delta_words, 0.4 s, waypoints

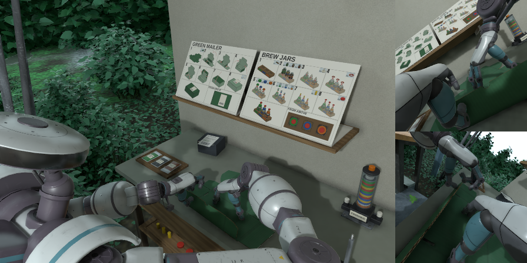R 69 897 1003, 0 100 2, -68 -1 73, 119, tips 22 -14 152, 30 130 154, 4 133 154. L -62 856 1057, 38 85 37, -61 53 -59, 25, tips 24 -27 133, 25 -90 135, 8 -54 93. Camera 918, -3 46 89, 100 7 0

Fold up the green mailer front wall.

R left 1 down 9 near 2 tipnear 2 ccw 1 tipright 1 close 1t500500500i500500500m504495501 L right 14 down 8 away 14 tipaway 0 close 1t500498500i499501501m500500499
